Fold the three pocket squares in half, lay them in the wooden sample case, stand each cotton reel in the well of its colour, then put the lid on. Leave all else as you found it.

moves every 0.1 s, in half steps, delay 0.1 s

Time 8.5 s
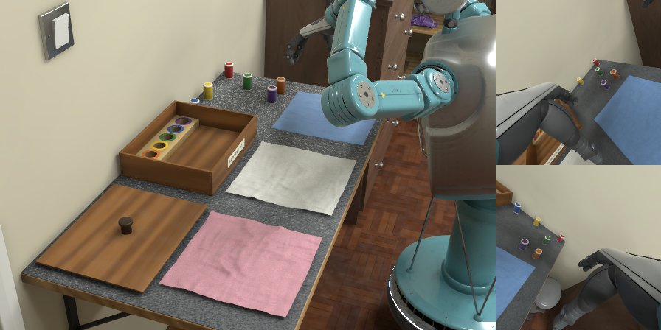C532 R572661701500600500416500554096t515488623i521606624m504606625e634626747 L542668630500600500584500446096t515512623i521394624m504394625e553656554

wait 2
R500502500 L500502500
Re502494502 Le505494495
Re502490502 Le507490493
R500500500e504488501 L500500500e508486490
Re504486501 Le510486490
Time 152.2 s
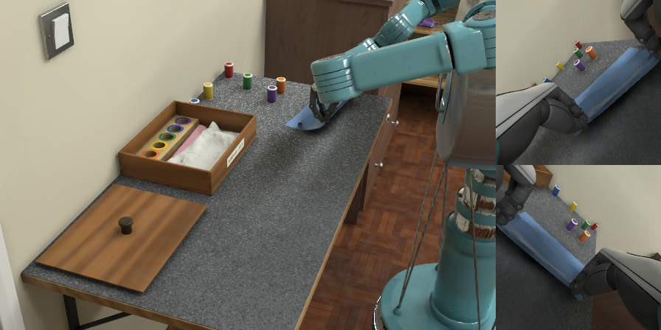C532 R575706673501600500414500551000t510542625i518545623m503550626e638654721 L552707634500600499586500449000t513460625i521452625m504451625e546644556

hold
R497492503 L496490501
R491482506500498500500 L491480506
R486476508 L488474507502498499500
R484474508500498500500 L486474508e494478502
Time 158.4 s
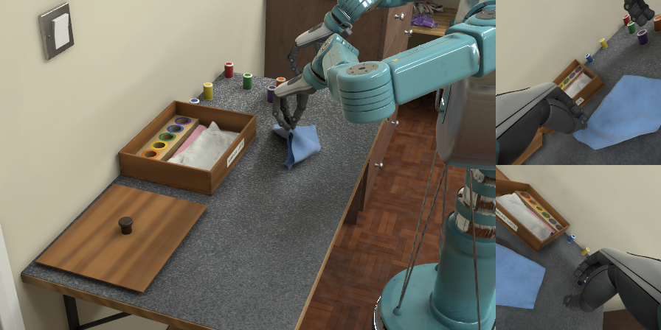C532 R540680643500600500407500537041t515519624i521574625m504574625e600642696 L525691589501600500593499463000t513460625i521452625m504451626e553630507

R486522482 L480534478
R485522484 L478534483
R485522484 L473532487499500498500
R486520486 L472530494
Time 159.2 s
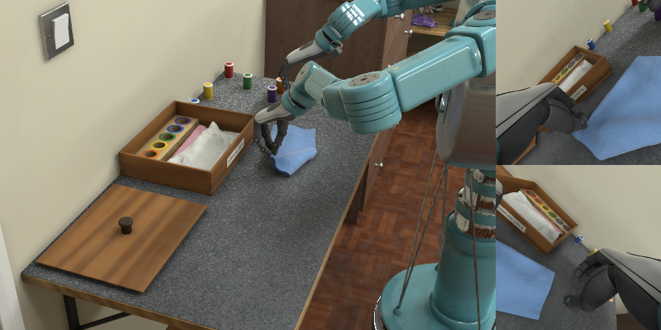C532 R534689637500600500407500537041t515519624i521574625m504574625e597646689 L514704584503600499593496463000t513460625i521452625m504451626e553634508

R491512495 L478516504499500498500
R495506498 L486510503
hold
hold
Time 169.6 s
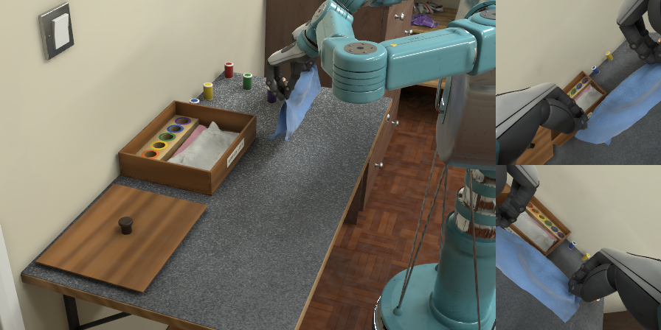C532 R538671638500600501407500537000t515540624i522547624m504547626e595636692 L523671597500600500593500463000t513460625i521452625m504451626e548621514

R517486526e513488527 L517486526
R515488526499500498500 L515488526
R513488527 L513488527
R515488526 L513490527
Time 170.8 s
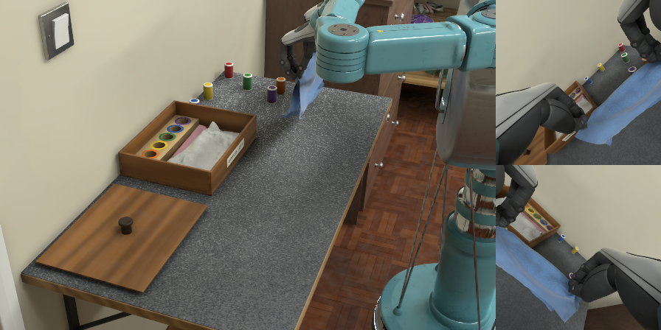C532 R547665654501600500407501537000t515540624i522547624m504547626e605634707 L531665613500600500593500463000t513460625i521452625m504451626e542619531

R504500511
L501500504
hold
hold
hold
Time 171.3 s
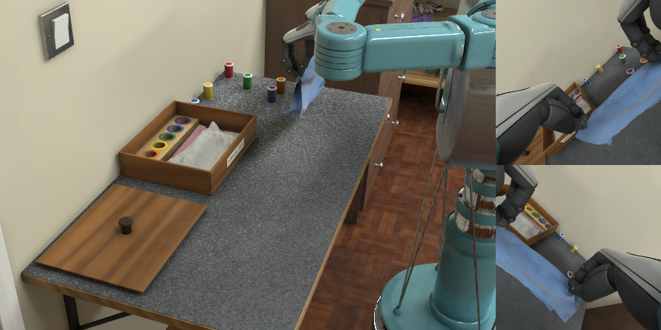C532 R547665656501600500407501537000t515540624i522547624m504547626e606634708 L531665615500600500593500463000t513460625i521452625m504451626e542619533

hold
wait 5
B501503500
B504510500
B509521499
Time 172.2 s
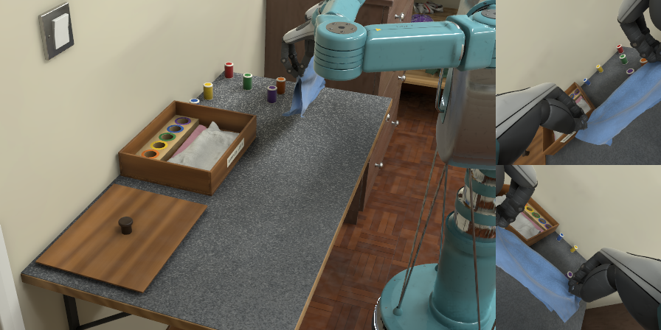C532 R547665655501600500407501537000t515540624i522547624m504547626e605634707 L531665614500600500593500463000t513460625i521452625m504451626e541619531

B513532499
B517542499
B520549499
B522554499
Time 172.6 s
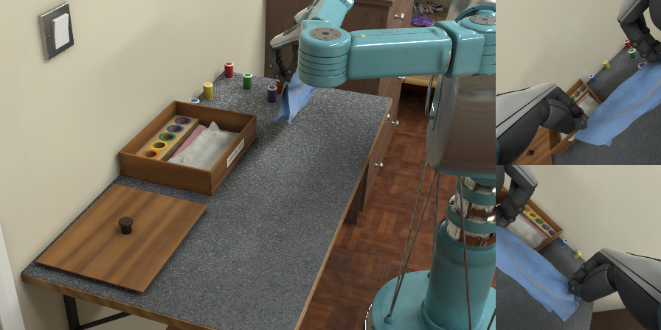C532 R535665643501600500407501538000t515540624i522547624m504547626e592634693 L519665602500600500593500463000t513460625i521452625m504451626e527619518

B523557499
B524557499
B523555499
B520550499
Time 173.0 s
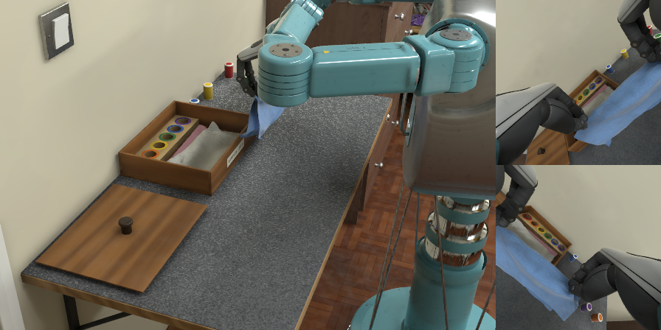C532 R514665621501600500407501538000t515540624i522547624m504547626e573634674 L498666580500600500593500462000t513460625i521452625m504451626e508619498

B517542499
R503498501 B514533499
B510523499
B505512499
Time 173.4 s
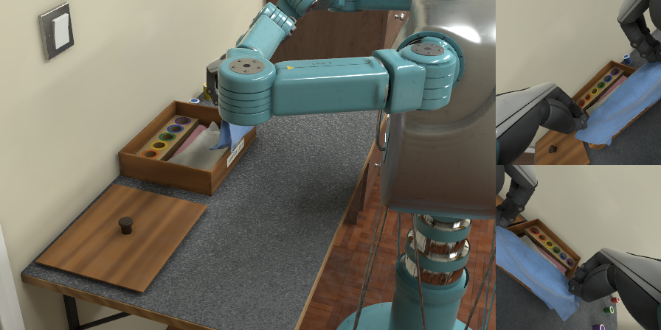C532 R502665609501600500408501538000t515540624i522547624m504547626e562634661 L486666569500600500592500462000t513460625i521452625m504451626e496619487

hold
hold
hold
hold
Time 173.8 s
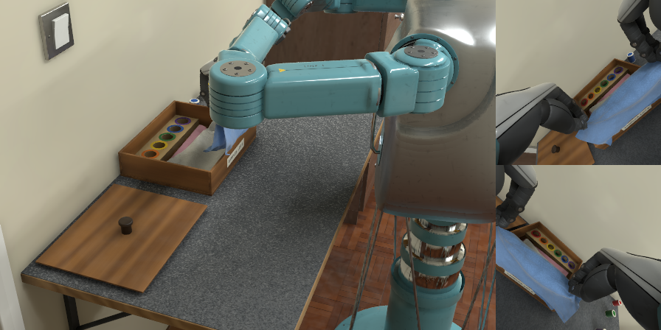C532 R502665609501600500408501538000t515540624i522547624m504547626e561634661 L486665569500600500592500462000t513460625i521452625m504451626e495619486

hold
hold
hold
hold
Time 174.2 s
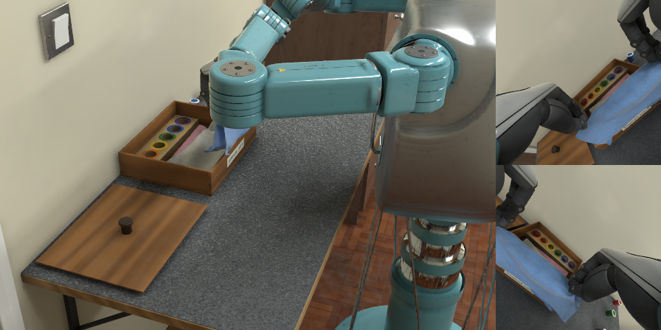C532 R502665609501600500408501538000t515540624i522547624m504547626e561634661 L486665568500600500592500462000t513460625i521452625m504451626e495619486

hold
hold
hold
hold
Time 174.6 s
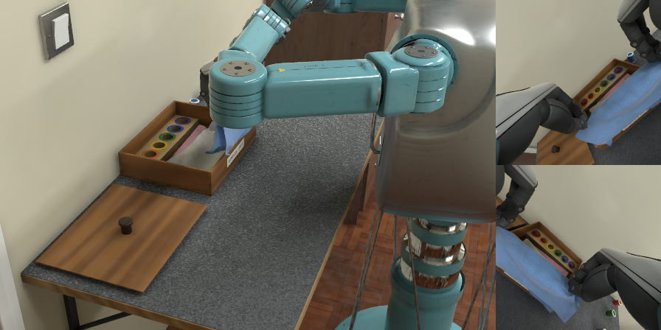C532 R502665609501600500408501538000t515540624i522547624m504547626e561634661 L485665568500600500592500462000t513460625i521452625m504451626e495619486

hold
hold
hold
hold
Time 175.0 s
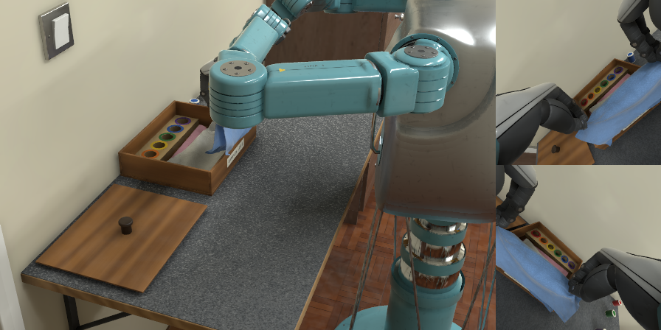C532 R502665609501600500408501538000t515540624i522547624m504547626e561634661 L485665568500600500592500462000t513460625i521452625m504451626e495619486

hold
hold
hold
R493500503 L490500502
R483502505 L479502502
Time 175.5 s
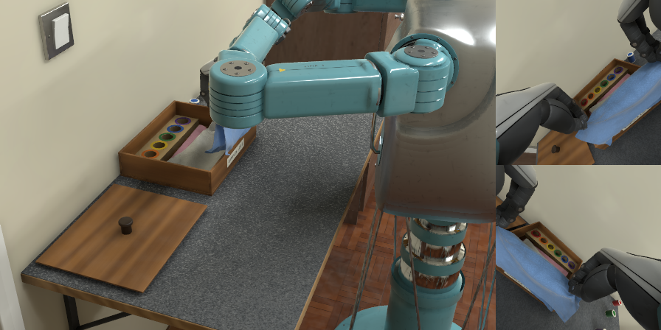C532 R501665609501600500408501538000t515540624i522547624m504547626e561634661 L485665569500600500592500462000t513460625i521452625m504451626e495619486

R479502506 L476502503
R479504506 L474504504
R479504506 L476504503500498500500
R478506505499498503500 L476506503
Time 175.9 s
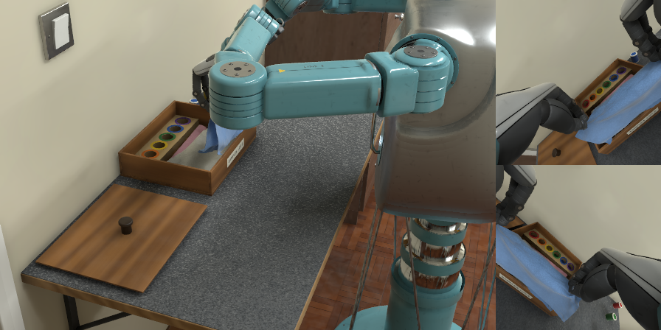C532 R497666611501600500408501538000t515540624i522547624m504547626e560634660 L480666569500600500592500462000t513460625i521452625m504451626e495620486

R478508505 L477508503
R481512506 L484510502
R483512505 L490510502
R487512505 L494512500
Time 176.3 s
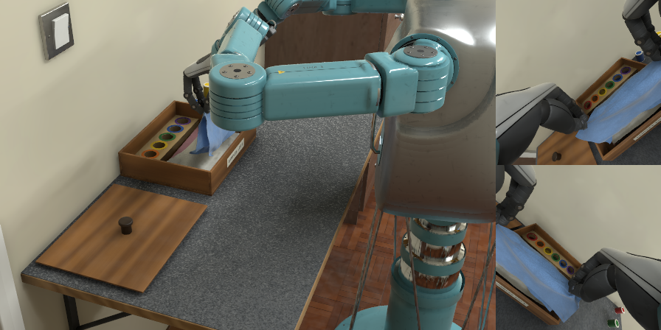C532 R492668612500600500407500537000t515540624i522547624m504547626e560635659 L476668570500600500593500463000t513460625i521452625m504451626e495621487

R491514504 L499518498
R494520502 L504526498
R496524502 L506532498
R496528502 L507534497
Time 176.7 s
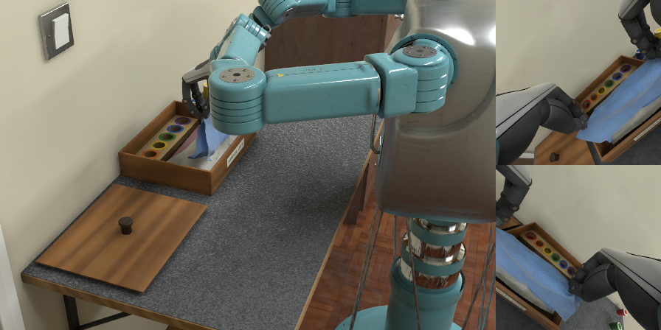C532 R491672612500600500407500537000t515540624i522547624m504547626e560637659 L476673570500600500593500463000t513460625i521452625m504451626e495624486

R499532503 L507536497
R500534500 L509534496e501512497
R500534500 L509534496e501510497
R502534499 L507530497
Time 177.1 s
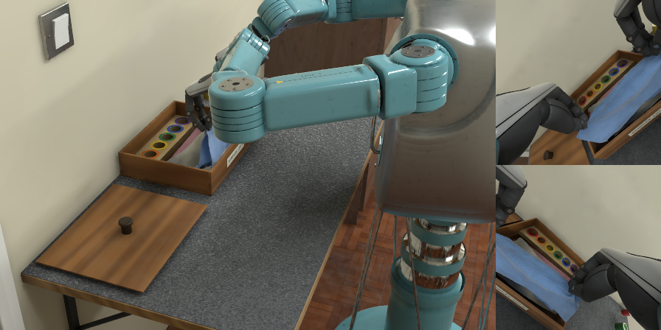C532 R491678612500600500407500537000t515540624i522547624m504547626e561641659 L478680569500600500593500463000t513460625i521452625m504451626e496627486

R504530498 L501522497
R501524502 L492514501499500498500
R490516506499500498500e497498499 L480508508
R480512508498500496500 L469504515498500496500
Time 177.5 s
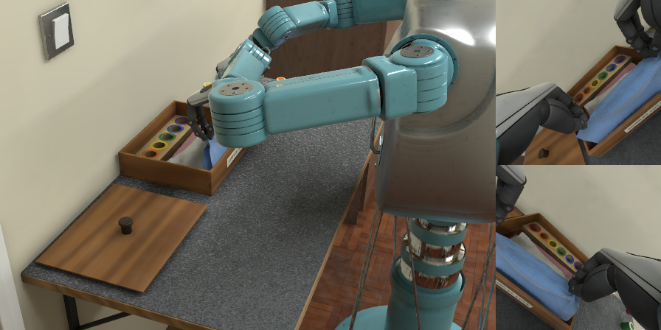C532 R490684613500600500407501538000t515540624i522547624m504547626e562643659 L476684569501600500593499463000t513460625i521452625m504451626e496629487

R470508512498500494500 L463504515498500496500
R467506514498500494500 L461504516498500496500
R467506514498500494500 L463506515498500494500
R470510510498500494500 L467508514498500494500
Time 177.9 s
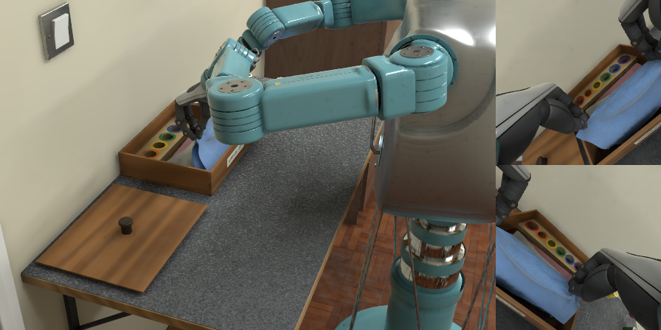C532 R485686615504600498407505538000t515540624i522547624m504547626e559642656 L469685572504600498593496463000t513460625i521452625m504451626e495629491

R474514511498500494500 L470510510498500496500
R478514509498500496500 L474512511498500496500
R479514511498500496500 L474514511498500494500
R478516509498500494500 L474516511498500494500e500500522
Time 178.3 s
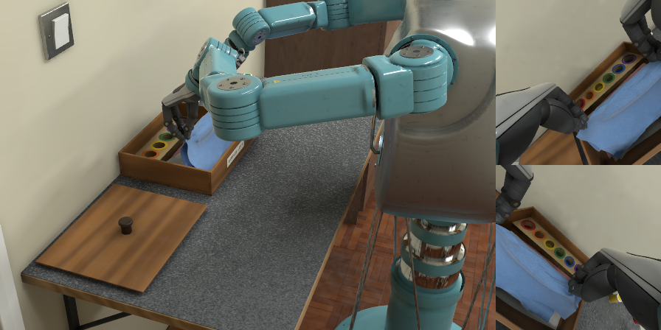C532 R479689617508600497408509538000t515540624i522547624m504547626e557642653 L463687575508600497592491463000t513460625i521452625m504451626e495630495

R478518509498500494500 L476518510498500494500e500500522
R480518508498500494500 L478518509498500494500e501504523
R480518508498500494500 L480520508498500494500e502508521
R481516508498500494500 L480518508498500494500e502506521
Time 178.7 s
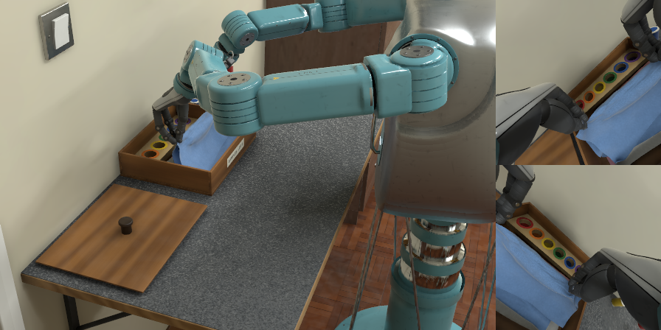C532 R475692619513599495408514537000t515540624i522547624m504547626e555642649 L458691577513599495592486463000t513460625i521452625m504451626e495631500

R481516508498500494500 L479518506498500494500
R481518508498500496500 L481518508498500496500
R483518507498500496500 L483518507498500496500
R485518506498500496500 L483518507498500496500
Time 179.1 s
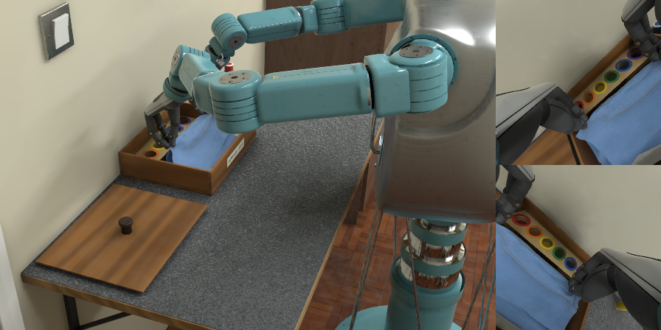C532 R471696620517598493409518537000t515540624i522547624m504547626e552642645 L455695578516598493591482463000t513460625i521452625m504451626e496632505

R485516506498500496500 L483518507498500496500
R487516505498500496500 L485518506498500496500
R487514505498500496500 L487518505498500496500
R489514505 L489518505498500496500
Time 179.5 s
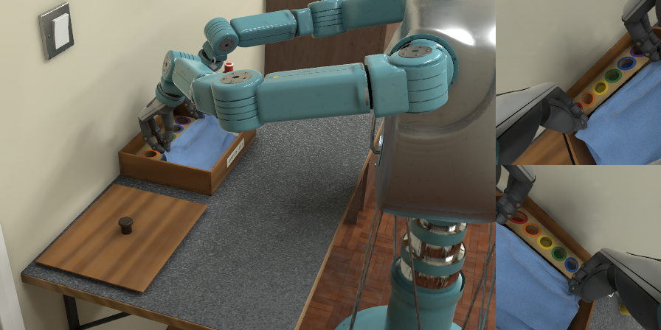C532 R468700622520598492410522537000t515540624i522547624m504547626e550642640 L451699580520598492591478464000t513460625i521452625m504451626e497634510

R489514505499500498500 L489516505498500496500
R491514504498500496500 L491514504
R491512504 L491514504499500498500
R493510503499500498500 L493512503499500498500
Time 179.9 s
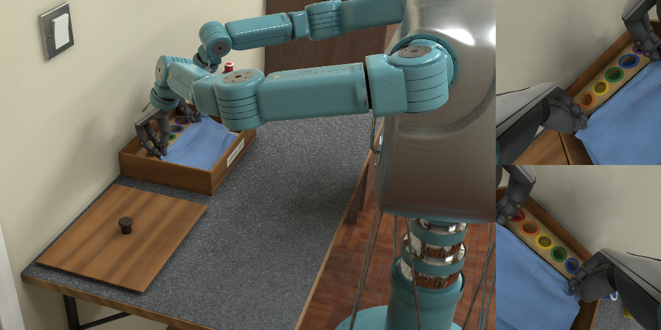C532 R466702622522597491410524536000t515540624i522547624m504547626e548642636 L449702580522597491590476464000t513460625i521452625m504451626e498636514

R496508502 L494506502499500498500
R498502501 L498502501
hold
hold
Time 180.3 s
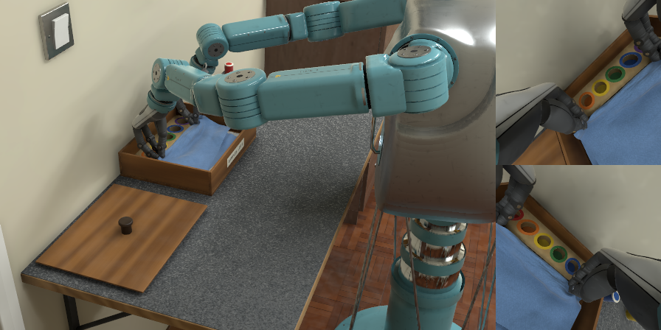C532 R465703623523597491410524536000t515540624i522547624m504547626e547642635 L448704581523597491590475464000t513460625i521452625m504451626e498636516

hold
Rt501510496i499496498m500499497
Rt500499499i499507501m500510500
Rt500491501i500514502m500512501
Rt500488501i500513501m500513500
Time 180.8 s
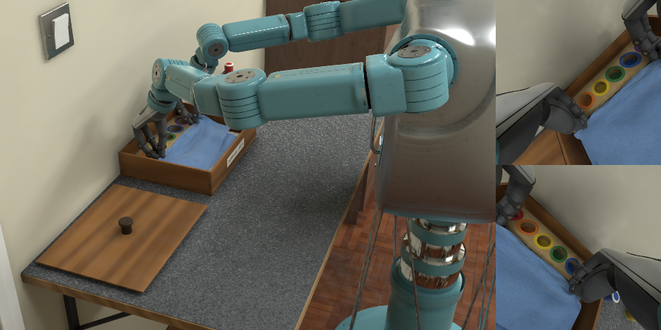C532 R465703623523597491410524536000t515539623i522553625m504555626e547642635 L448704581523597491590475464000t513460625i521452625m504451626e498636516

Rt500491501i499510500m500509499
Rm500505499
Ri499502500
hold
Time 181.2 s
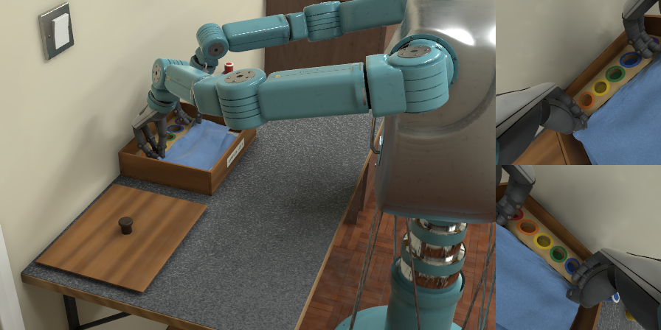C532 R465703623523597491410524536019t515530624i521564626m504563625e547642635 L448704581523597491590475464000t513460625i521452625m504451626e498636516

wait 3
R501498497
hold
hold
R500500500499500498500
hold
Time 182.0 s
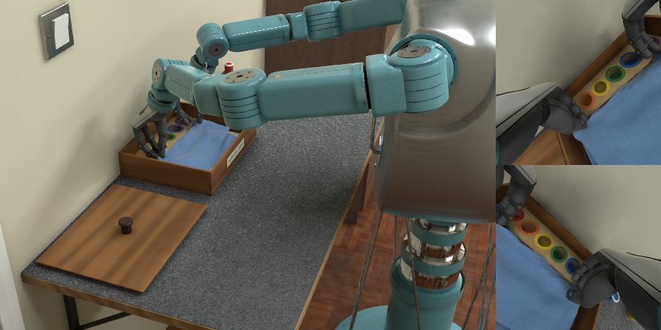C532 R466703623523597491410525536019t515530624i521564626m504563625e547642635 L448704581523597491590475464000t513460625i521452625m504451626e498636516

R500498500
hold
hold
hold
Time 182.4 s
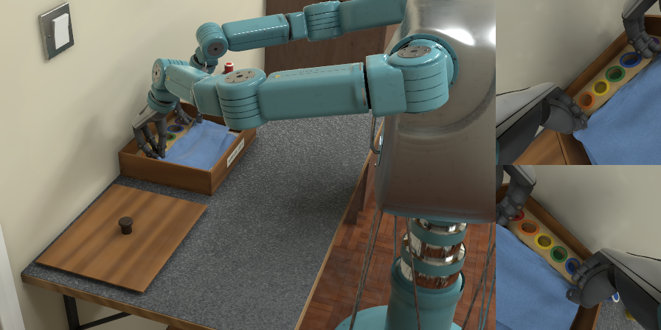C532 R466703623523597491410525536019t515530624i521564626m504563625e547642635 L448704581523597491590475464000t513460625i521452625m504451626e498636516

R503492501
R506482500
R511480500501500502500
R513484501
R520492501
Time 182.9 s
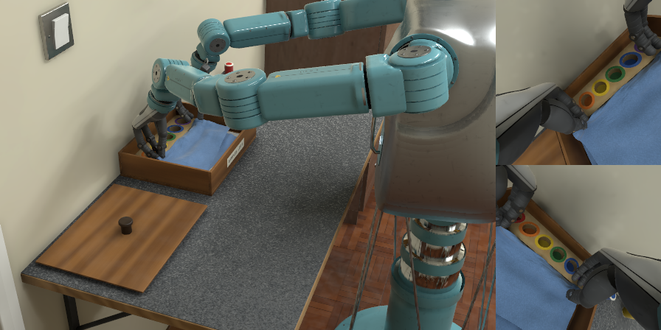C532 R467700622522597491410524536019t515530624i521564626m504563625e549641639 L448704581523597491590475464000t513460625i521452625m504451626e498636516

R525498498
R533502495e521504535
R537502496
R535500497
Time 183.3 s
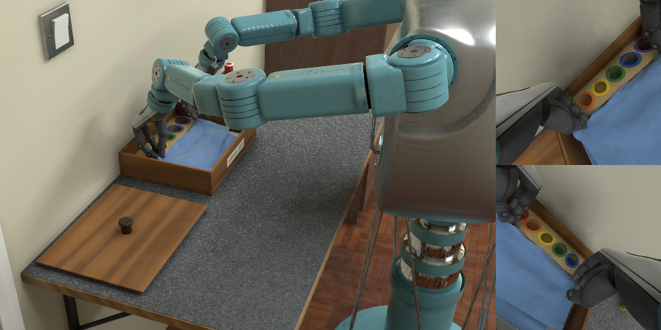C532 R473699622522597491410524536019t515530624i521563626m504563625e553643646 L448704581523597491590475464000t513460625i521452625m504451626e498636516

R533504495
R524508497
R518512497
R514516497
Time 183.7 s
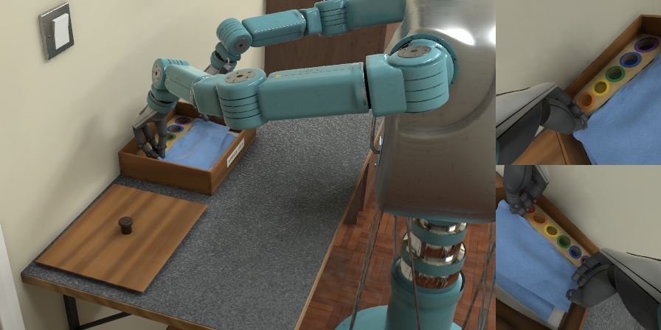C532 R479700621522597491410524536019t515530624i521563626m504563625e556645650 L448704581523597491590475464000t513460625i521452625m504451626e498636516

R510516498
R504512500
hold
hold
